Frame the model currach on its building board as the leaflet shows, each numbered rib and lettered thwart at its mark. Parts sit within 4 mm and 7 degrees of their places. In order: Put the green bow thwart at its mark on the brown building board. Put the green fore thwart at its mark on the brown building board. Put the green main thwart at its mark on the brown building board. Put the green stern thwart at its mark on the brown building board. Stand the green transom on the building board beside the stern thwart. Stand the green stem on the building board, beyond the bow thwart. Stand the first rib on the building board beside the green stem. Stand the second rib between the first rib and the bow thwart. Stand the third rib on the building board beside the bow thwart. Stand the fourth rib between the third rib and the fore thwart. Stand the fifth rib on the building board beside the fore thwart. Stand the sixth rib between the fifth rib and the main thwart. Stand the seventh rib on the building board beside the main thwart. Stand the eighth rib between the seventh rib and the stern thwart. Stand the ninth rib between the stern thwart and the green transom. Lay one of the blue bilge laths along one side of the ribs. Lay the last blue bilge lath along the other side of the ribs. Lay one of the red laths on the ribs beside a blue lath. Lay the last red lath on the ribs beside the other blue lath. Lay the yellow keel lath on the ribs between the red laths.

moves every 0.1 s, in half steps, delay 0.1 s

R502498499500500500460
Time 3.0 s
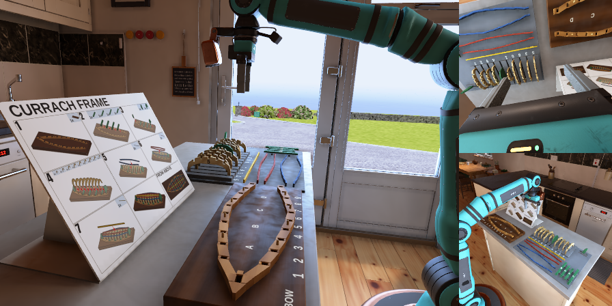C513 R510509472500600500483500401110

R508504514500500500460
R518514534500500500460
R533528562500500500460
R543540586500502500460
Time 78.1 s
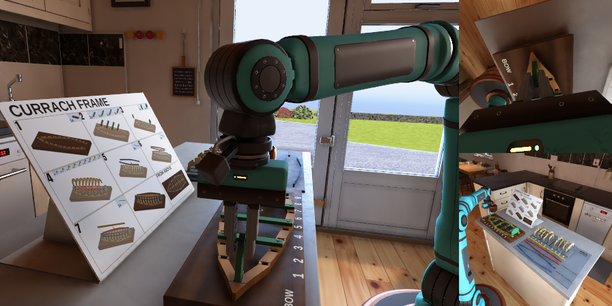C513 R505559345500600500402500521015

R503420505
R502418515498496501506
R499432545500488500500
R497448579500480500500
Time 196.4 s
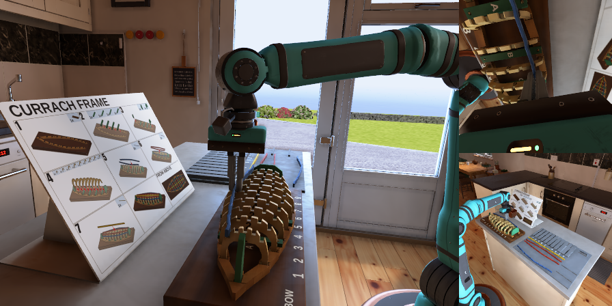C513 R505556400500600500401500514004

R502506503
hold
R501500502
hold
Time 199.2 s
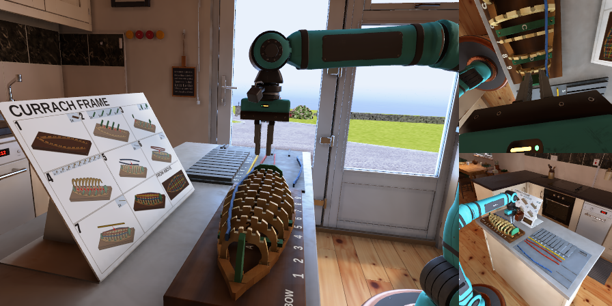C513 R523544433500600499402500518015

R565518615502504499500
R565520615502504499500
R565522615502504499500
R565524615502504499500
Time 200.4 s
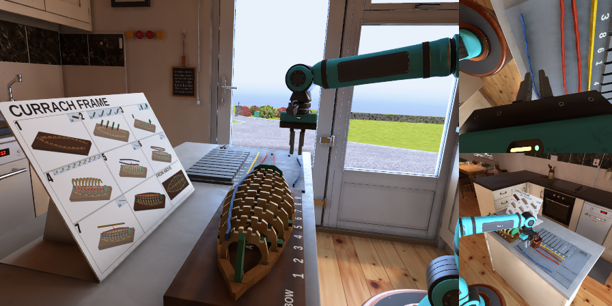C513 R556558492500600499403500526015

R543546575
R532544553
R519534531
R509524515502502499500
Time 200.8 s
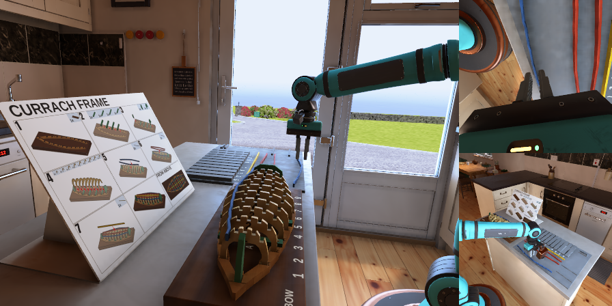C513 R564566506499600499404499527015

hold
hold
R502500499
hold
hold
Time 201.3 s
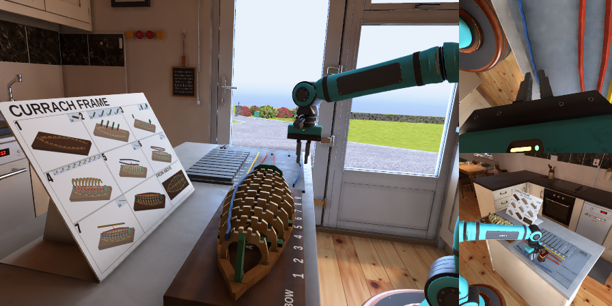C513 R565569509500600500404500528015

hold
hold
R501498497
R500498496
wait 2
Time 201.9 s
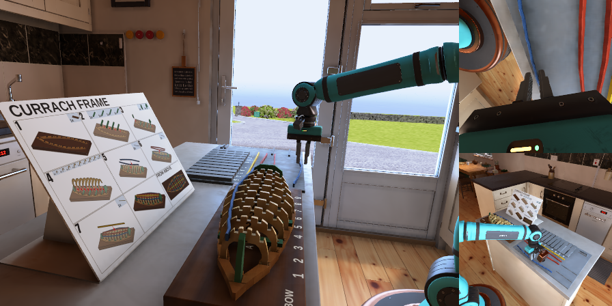C513 R565569508500600500404500528015

hold
R502514499
R501530497500498500500
R501532497
R502522499
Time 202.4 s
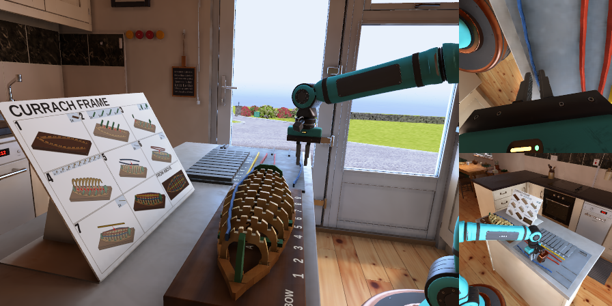C513 R565572508500600500404500528015

R502508499
hold
hold
R502498499500500500485
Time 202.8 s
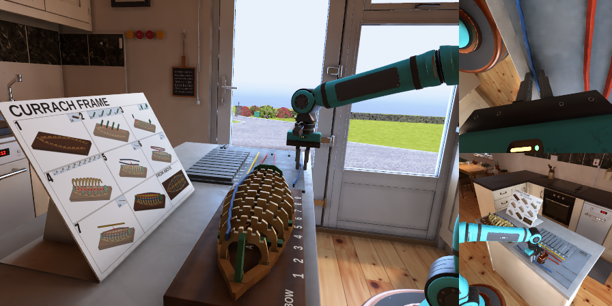C513 R565575508500600500404500527015

hold
hold
hold
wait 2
R500472493
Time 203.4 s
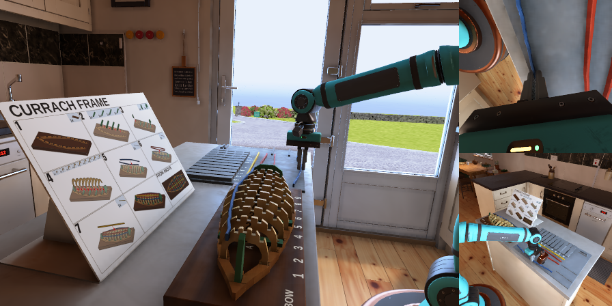C513 R565575508500600500404500527004

R497446483
R488420458
R482414431
R473420406
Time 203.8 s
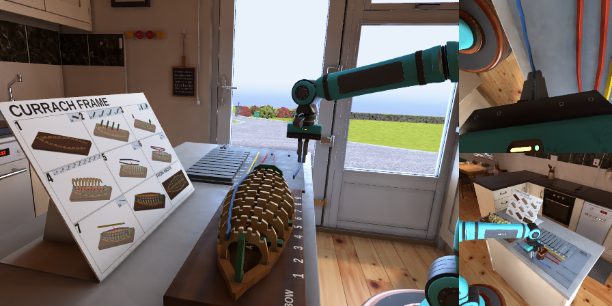C513 R564566504500600500404500528004

R469432390
R465446381
R463456377
R463464373
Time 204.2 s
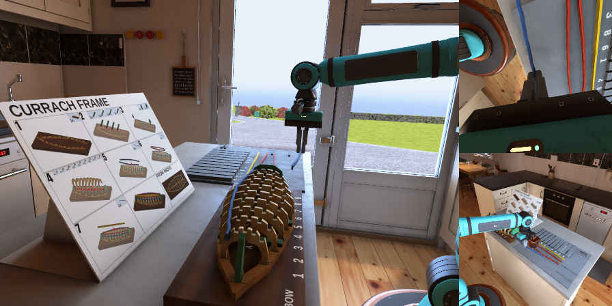C513 R558554485500600501404500528004

R463472373
R462478371
R462482371
R461484370
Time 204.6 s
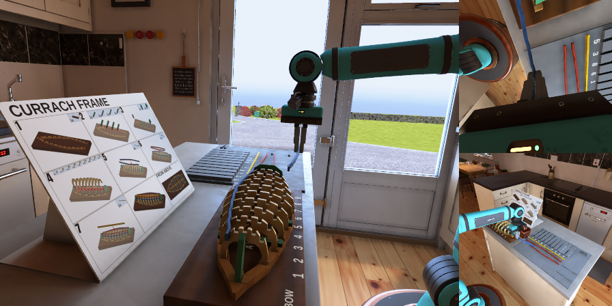C513 R551549463500600501404500528004

R462486368
R462488368
R461490370
R461494370
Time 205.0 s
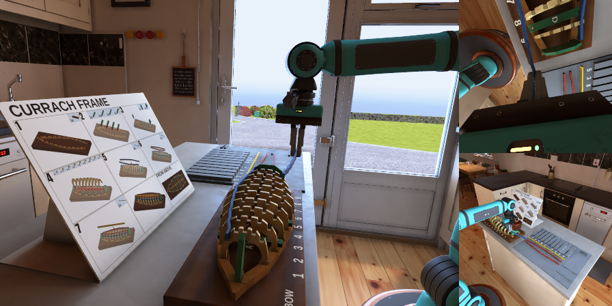C513 R544547441500600501404500528004

R461496370
R460500368
R461502370
R463510373
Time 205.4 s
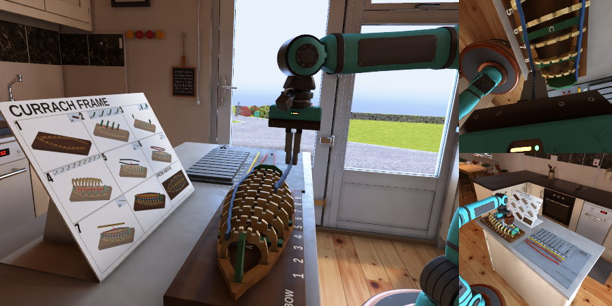C513 R536547418500600501404500528004

R466516383
R473526406
R479530431
R490530460
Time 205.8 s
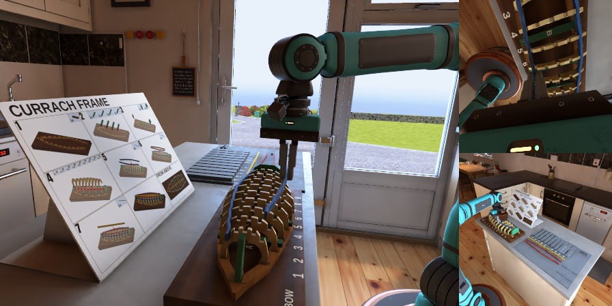C513 R530550399500600500404500527004

R496522481500502500500
hold
hold
hold
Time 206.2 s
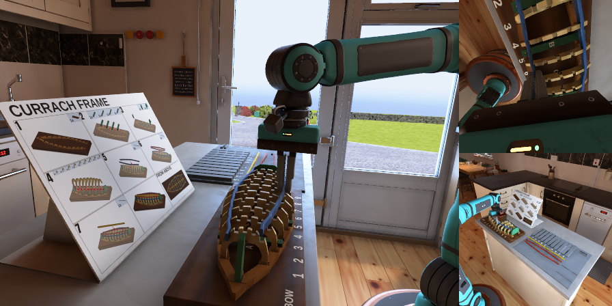C513 R529554395500600500404500528004

hold
hold
hold
R502498503
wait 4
R503500501
R503504501
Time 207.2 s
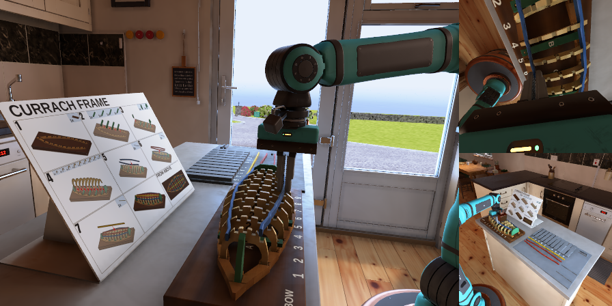C513 R529554395500600500404500528004

R503506501500498500500
R501508502
R501510502
R503512501
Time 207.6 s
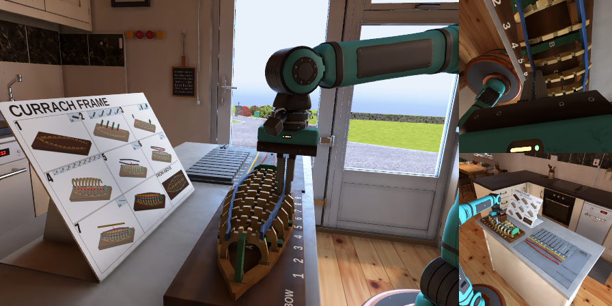C513 R529555395500600500404500528004

R503512501
R503514501
R501508502
hold
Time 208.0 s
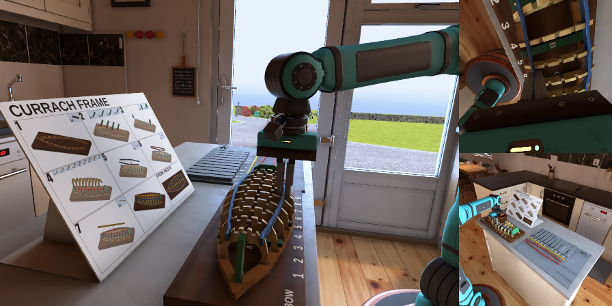C513 R529557395500600500404500528004

hold
hold
R501500502502500499510
R501498502502500499508
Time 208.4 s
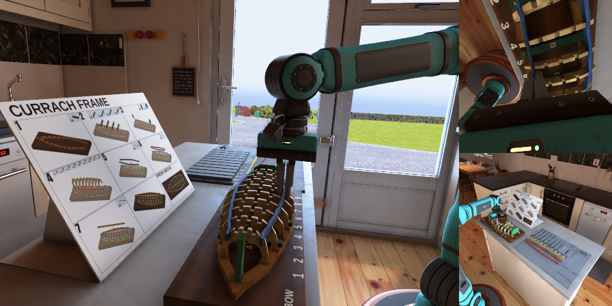C513 R529558395500600499404500528004

hold
hold
hold
hold
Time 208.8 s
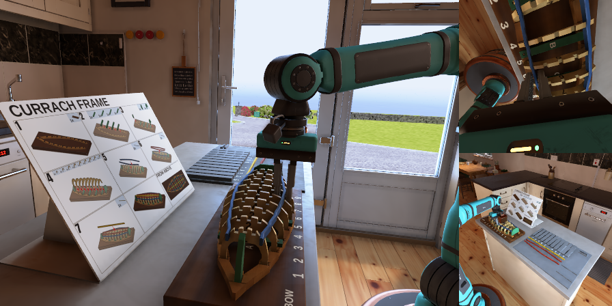C513 R529558395500600500404500528012

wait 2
R504472502
R503448505
R502428527
R503428555500500500503
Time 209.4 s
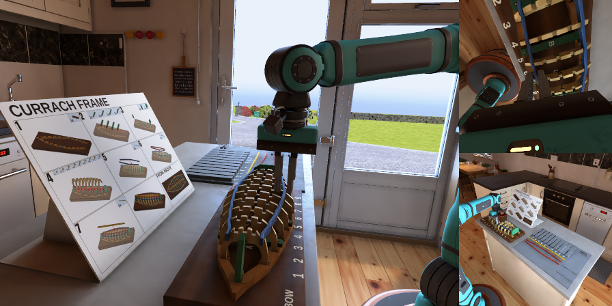C513 R529552396500600500404500528012

R504444587500498500500
R503462613
R504482626500496500500
R502494630
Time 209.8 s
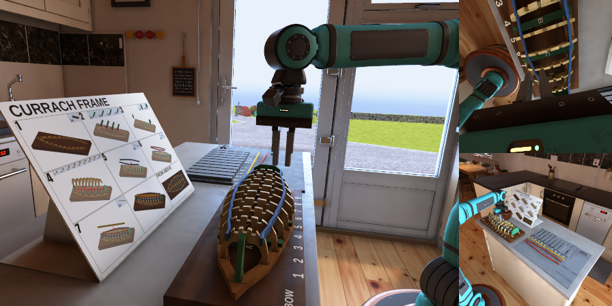C513 R529543411500600500404500527015

R502504630501496502500
R503510632
R503514632503496501500
R503516632
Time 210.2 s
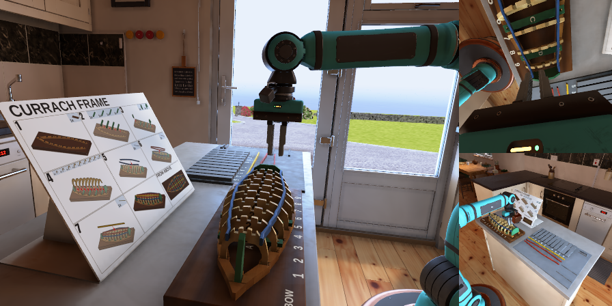C513 R529544434500600499403500525015

R502518630
R503520629501498502500
R503522629501496502500
R503524629
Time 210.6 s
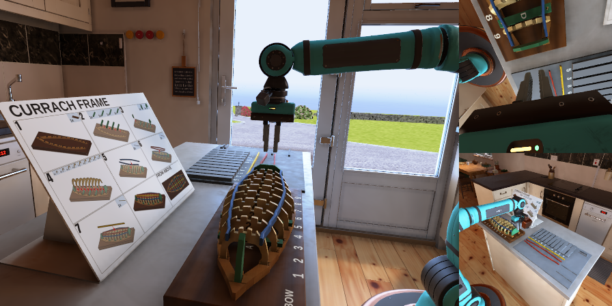C513 R530548456500600499403500523015

R502526630502496499500
R502528630
R503530629
R502532627503498501500
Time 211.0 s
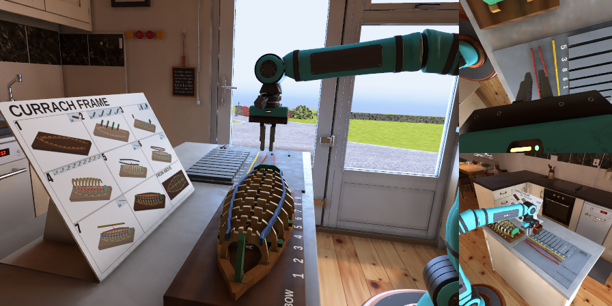C513 R530552479500600499402500521015

R501534626503496501500
R502538623
R502544616502496499500
R503546606
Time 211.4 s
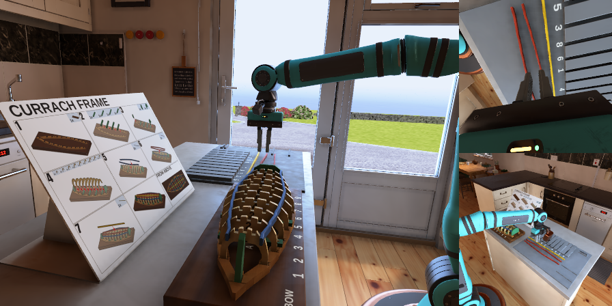C513 R530559501500600499402500519015

R501548583
R502544557
R500534531503498501500
R501522513
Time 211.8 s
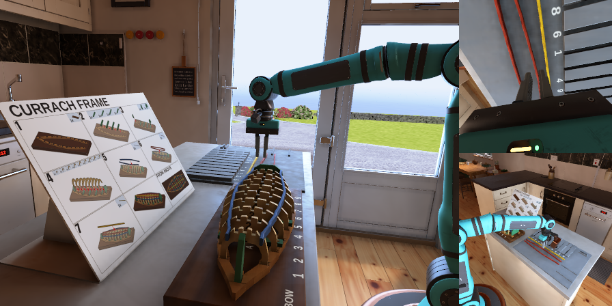C513 R530567515500600499402501518015

hold
R502504499
hold
hold
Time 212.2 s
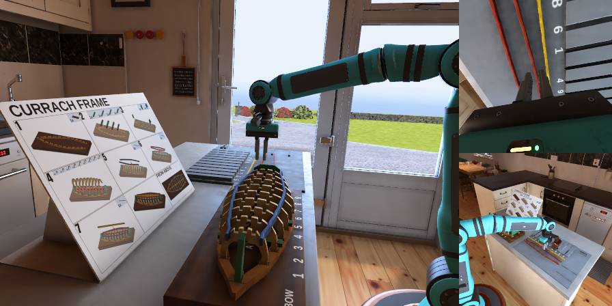C513 R530569516500600500402500517015

hold
hold
hold
R500496496
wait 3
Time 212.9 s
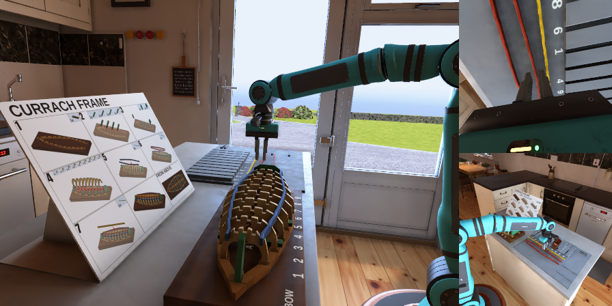C513 R530569516500600500402500517015

R502514496
R502530496
R502532496500502500500
R502522499
R502508499
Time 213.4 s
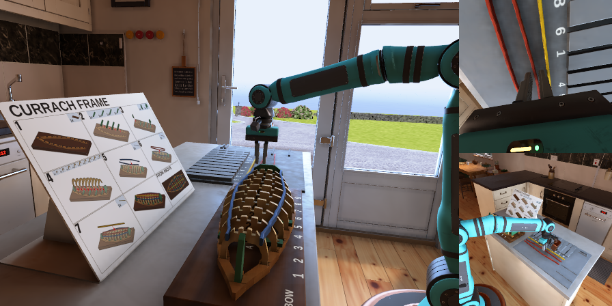C513 R530573516500600500402500518015

hold
hold
R501498497500500500485
hold
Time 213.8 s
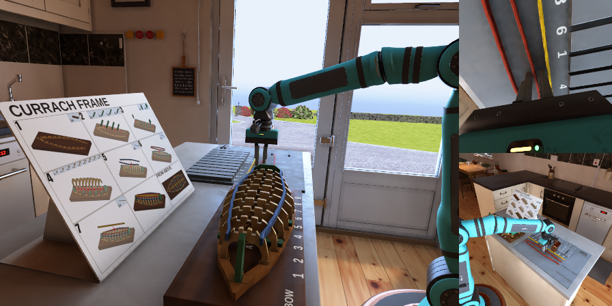C513 R530575516500600500402500518015

hold
R502496499
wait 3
R502472496
R501444495
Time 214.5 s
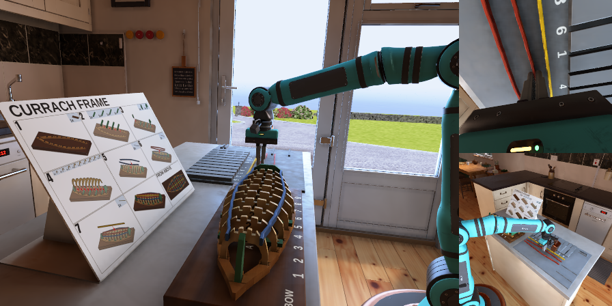C513 R530575516500600500402500518004

R500412481
R495398465
R492396441
R489406420
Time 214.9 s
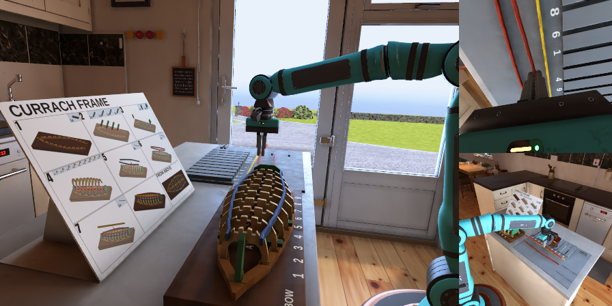C513 R530562513500600500402500518004

R485422399
R483438387
R483454379
R483464375
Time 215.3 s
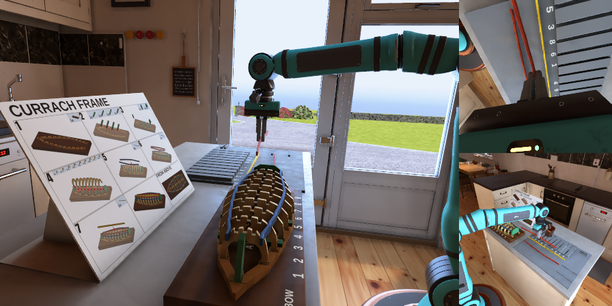C513 R527548497500600500402500518004

R483476372
R482482370
R481490369
R481494369
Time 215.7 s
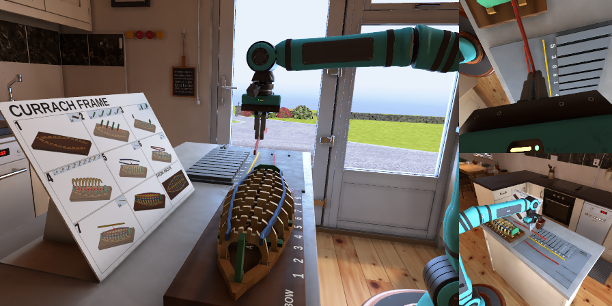C513 R524543476500600501402500518004

R481498369
R481500369
R481504369
R480506371
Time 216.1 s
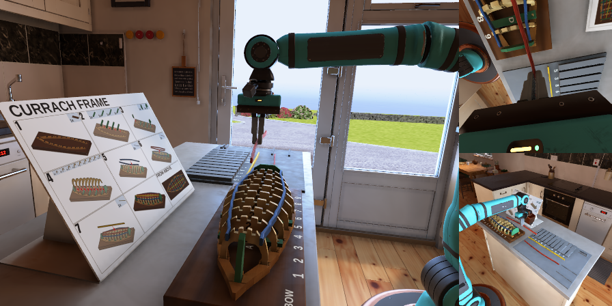C513 R520542453500600501402500518004

R480506371
R480508371
R479510370
R480512371
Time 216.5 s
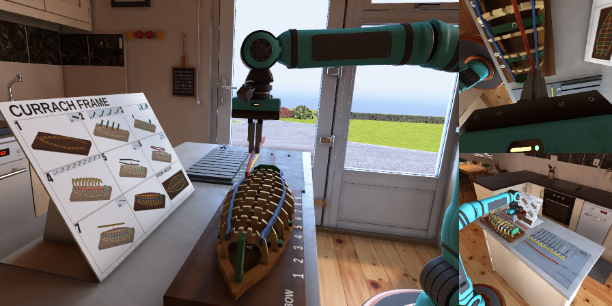C513 R516544430500600501402500518004

R482516378
R484520386
R488524407
R490526429
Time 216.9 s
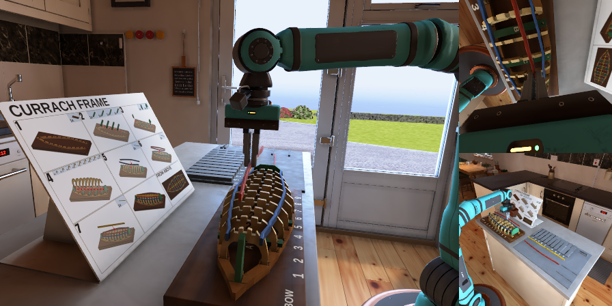C513 R512546409500600500402500518004

R494522459
R497516480
R501508495
hold
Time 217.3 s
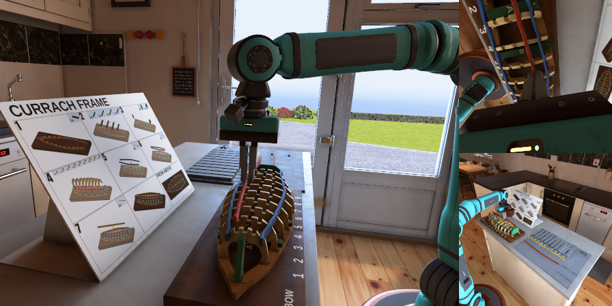C513 R511551399500600500402500518004

hold
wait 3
R502496503
hold
hold
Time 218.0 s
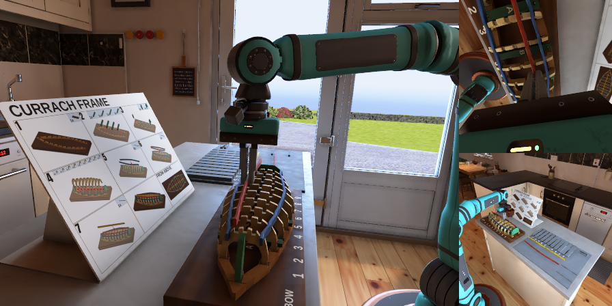C513 R511551399500600500402500518004

R502498503
hold
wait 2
R503498501
R503502501500498500500
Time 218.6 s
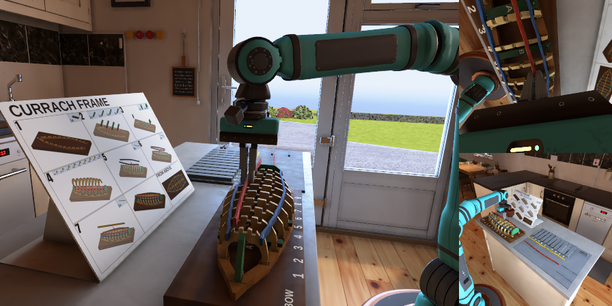C513 R511551399500600500402500518004

R503506501
R503508501
R503510501
R503510501
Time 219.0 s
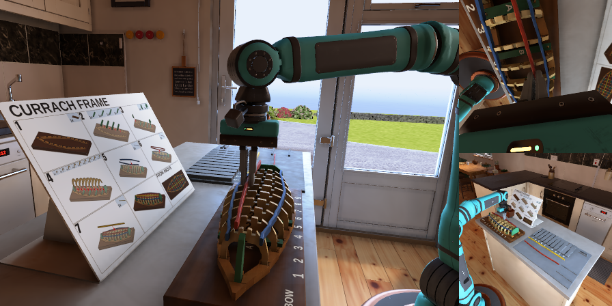C513 R511553399500600500402500517004

R501510502
R501510502
R501510502
R503504501
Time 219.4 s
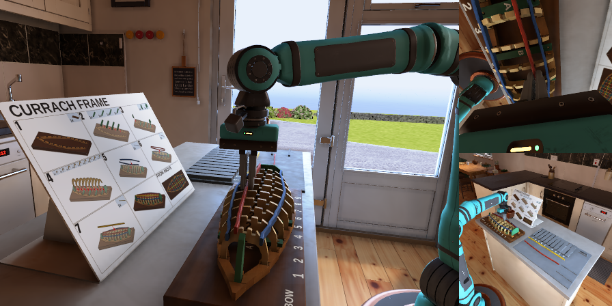C513 R511555399500600500402500517004

hold
hold
R503498501500500500510
R503498501500500500508
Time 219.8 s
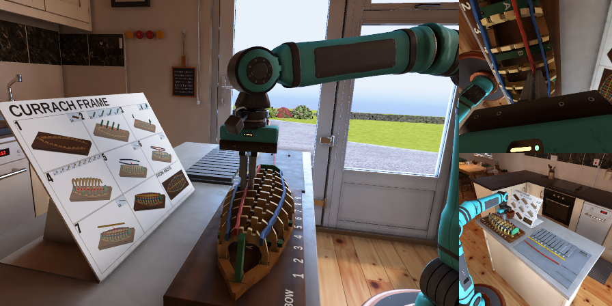C513 R511555399500600500402500517005

hold
hold
R501496502
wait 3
R504470502
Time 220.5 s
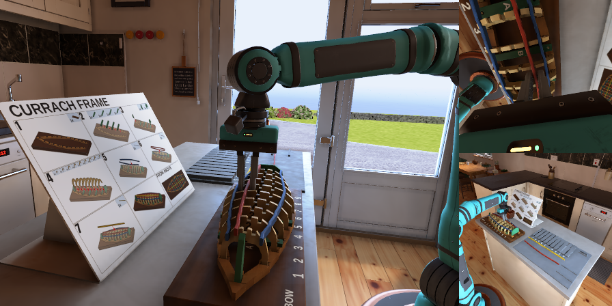C513 R511555399500600500402500517012

R504444507
R510426532
R518430561500502500503
R528450596
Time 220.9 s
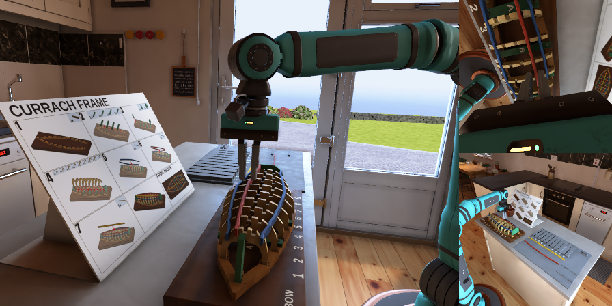C513 R511548401500600500402500517012

R534472617
R537492630500502500500
R536504633
R536514633
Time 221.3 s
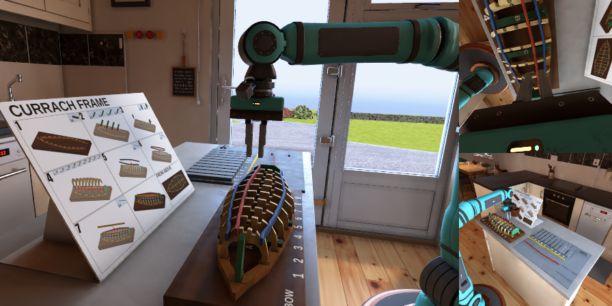C513 R516542419500600499402500518015

R536520633503502501500
R538524632503504501500
R538524632
R538528632
